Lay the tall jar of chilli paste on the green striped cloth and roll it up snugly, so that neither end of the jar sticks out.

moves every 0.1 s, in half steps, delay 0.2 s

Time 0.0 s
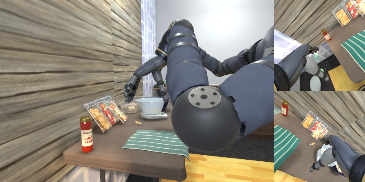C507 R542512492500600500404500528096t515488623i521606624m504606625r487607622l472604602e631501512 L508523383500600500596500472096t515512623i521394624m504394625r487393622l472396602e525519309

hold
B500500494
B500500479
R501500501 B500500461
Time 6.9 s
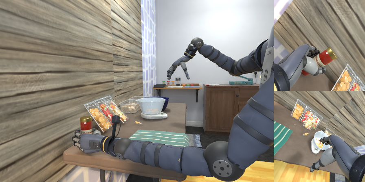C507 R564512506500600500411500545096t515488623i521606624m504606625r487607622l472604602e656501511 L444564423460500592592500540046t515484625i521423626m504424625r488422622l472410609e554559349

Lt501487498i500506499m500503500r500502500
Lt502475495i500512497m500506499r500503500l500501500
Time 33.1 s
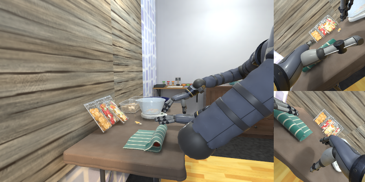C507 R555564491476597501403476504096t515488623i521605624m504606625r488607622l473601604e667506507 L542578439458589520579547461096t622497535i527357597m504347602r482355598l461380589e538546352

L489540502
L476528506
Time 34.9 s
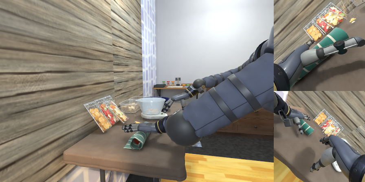C507 R555564491476597501403476504096t515488623i521605624m504606625r488607622l473601604e667507507 L501587451458588520579547461096t622499534i526356597m504347602r482355598l461379588e530538353

hold
L500498500
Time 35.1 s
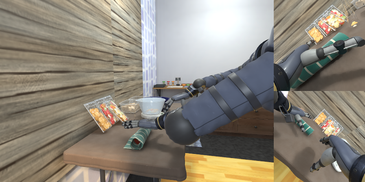C507 R555564491476597501403476504096t515488623i521605624m504606625r488607622l473601604e667506507 L502583451458588521579547461096t622499534i526356597m504347602r482355598l461379588e529536353

hold
hold
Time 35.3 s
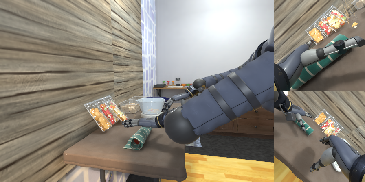C507 R555564491476597501403476504096t515488623i521605624m504606625r488607622l473601604e667506507 L502582451458588521579547461096t622499534i526356597m504347602r482355598l460379588e529536353

L517500495e499498499
L539500489e502504496
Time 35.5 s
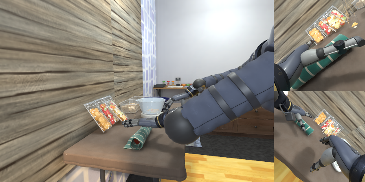C507 R555564491476597501403476504096t515488623i521605624m504606625r488607622l473601604e667506507 L502582451458588521579547461096t622499534i526356597m504347602r482355598l460379588e529536353

L563500480e507514490
L579502474e513522491
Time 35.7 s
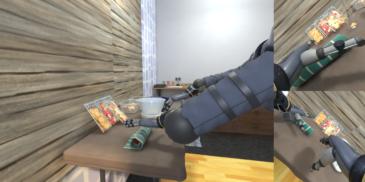C507 R555564491476597501403476504096t515488623i521605624m504606625r488607622l473601604e667506507 L504582451458588521579547461096t622499534i526356597m504347602r482355598l460379588e529536353

L572508478e516522494
L552518485e517520498
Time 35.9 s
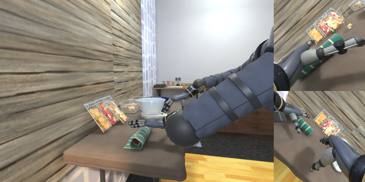C507 R555564491476597501403476504096t515488623i521605624m504606625r488607622l473601604e667506507 L512582448458588521579547461096t622499534i526356597m504347602r482355598l460379588e529537351

L526528493e514514501
L504534499
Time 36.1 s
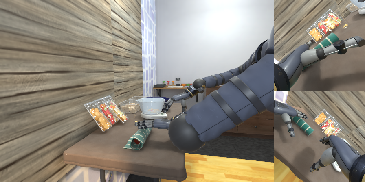C507 R555564491476597501403476504096t515488623i521605624m504606625r488607622l473601604e667506507 L519583446458588521579547461096t622499534i526356597m504347602r482355598l460379588e531540351

L481528506
L464520511
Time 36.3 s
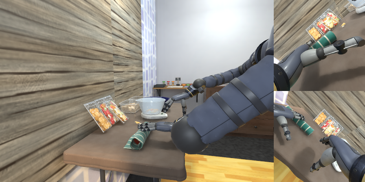C507 R555564491476597501403476504096t515488623i521605624m504606625r488607622l473601604e667506507 L522587445458588521579547461096t622499534i526356597m504347602r482355598l460379588e533542351

L448518515
L435518518e488486508
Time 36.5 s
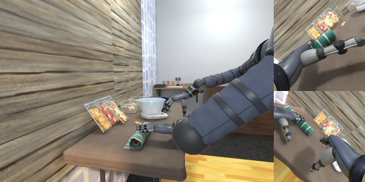C507 R555564491476597501403476504096t515488623i521605624m504606625r488607622l473601604e667506507 L519588446457588521578548461096t622499534i526355595m504347602r482354597l460376584e534542351

L431518520e488482511
L434518520e493486510
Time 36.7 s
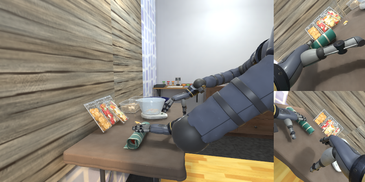C507 R555564491476597501403476504096t515488623i521605624m504606625r488607622l473601604e667506507 L513589448456587521578549461096t622499534i526355595m504347602r482354596l460375583e533541352

L438518519e495488513
L444518516
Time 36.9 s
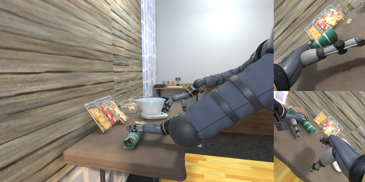C507 R555564491476597501403476504096t515488623i521605624m504606625r488607622l473601604e667506507 L505590450456587520578549461096t622499534i526356596m504347602r482354597l460375583e532539353

L460512510
L478504506
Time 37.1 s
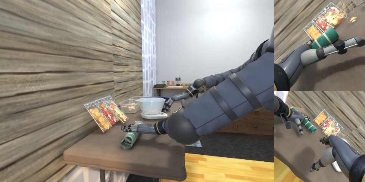C507 R555564491476597501403476504096t515488623i521605624m504606625r488607622l473601604e667506507 L498590452456587520578549461096t622499534i526356596m504347602r482355597l460375583e531537355

L491484502
L499462499
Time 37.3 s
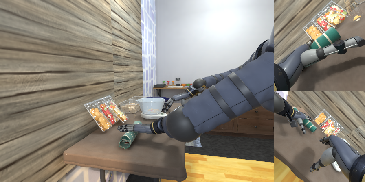C507 R555564491476597501403476504096t515488623i521605624m504606625r488607622l473601604e667506507 L495589453456588520578548460096t622499534i526356597m504347602r482355598l460376585e531536356

L507446490
L519442480e477478475
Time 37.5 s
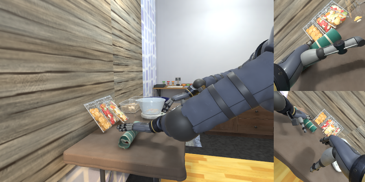C507 R555564491476597501403476504096t515488623i521605624m504606625r488607622l473601604e667506507 L494587454457588520579547460096t622499534i526356597m504347602r482355598l460378587e530536356

L538442465e476482465
L553444451e481490458
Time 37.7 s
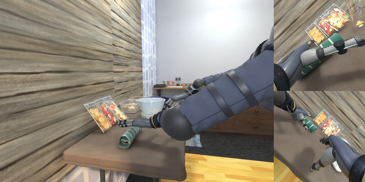C507 R555564491476597501403476504096t515488623i521605624m504606625r488607622l473601604e667506507 L496581452458588521579547461096t622499534i526356597m504347602r482355598l460379587e528534354

L560446445e483494458
L562444443e487494463
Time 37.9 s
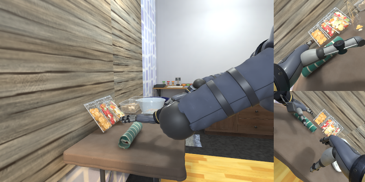C507 R555564491476597501403476504096t515488623i521605624m504606625r488607622l473601604e667506507 L501575448458588521579547461096t622499534i526356597m504347602r482355598l460379587e525532350

L562446443e490494468
L559450446e493496474
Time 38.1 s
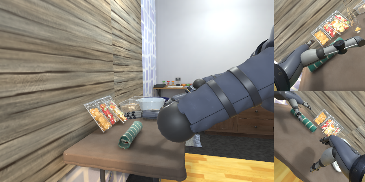C507 R555564491476597501403476504096t515488623i521605624m504606625r488607622l473601604e667506507 L508568442458588521579547461096t622499534i526356597m504347602r482355598l460379587e524531345

L547462457e495498483
L531474472e496496493
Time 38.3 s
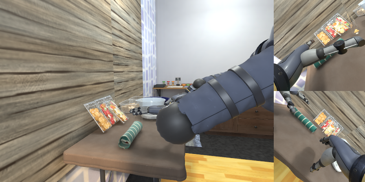C507 R555564491476597501403476504096t515488623i521605624m504606625r488607622l473601604e667506507 L515562436458588521579547461096t622499534i526356597m504347602r482355598l460379587e522531342

L515488486
L504496496
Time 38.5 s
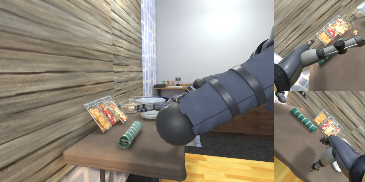C507 R555564491476597501403476504096t515488623i521605624m504606625r488607622l473601604e667506507 L519558431458588521579547461096t622499534i526356597m504347602r482355598l460379587e522530339

L501500499
hold
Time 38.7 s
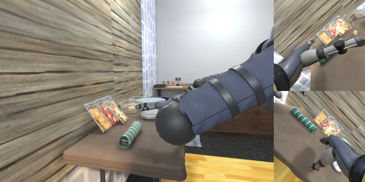C507 R555564491476597501403476504096t515488623i521605624m504606625r488607622l473601604e667506507 L520557430458588521579547461096t622499534i526356597m504347602r482355598l460379587e522530339

hold
hold
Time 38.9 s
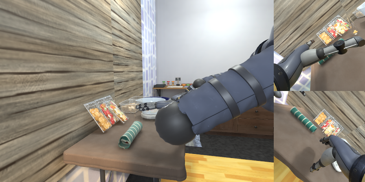C507 R555564491476597501403476504096t515488623i521605624m504606625r488607622l473601604e667506507 L520557430458588521579547461096t622499534i526356597m504347602r482355598l460379587e522530339

hold
hold
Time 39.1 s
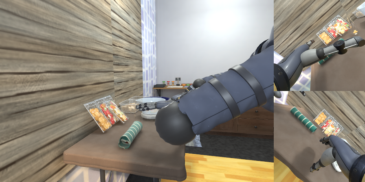C507 R555564491476597501403476504096t515488623i521605624m504606625r488607622l473601604e667506507 L520557430458588521579547461096t622499534i526356597m504347602r482355598l460379587e522530339

hold
hold
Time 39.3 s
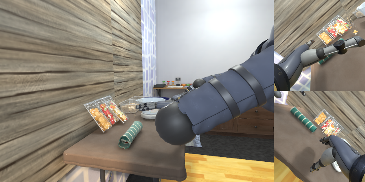C507 R555564491476597501403476504096t515488623i521605624m504606625r488607622l473601604e667506507 L520557430458588521579547461096t622499534i526356597m504347602r482355598l460379587e522530339

hold
hold
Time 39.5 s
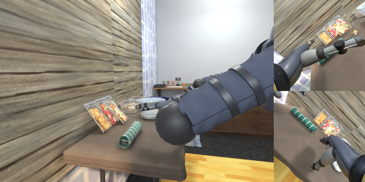C507 R555564491476597501403476504096t515488623i521605624m504606625r488607622l473601604e667506507 L520557430458588521579547461096t622499534i526356597m504347602r482355598l460379587e522530339

done
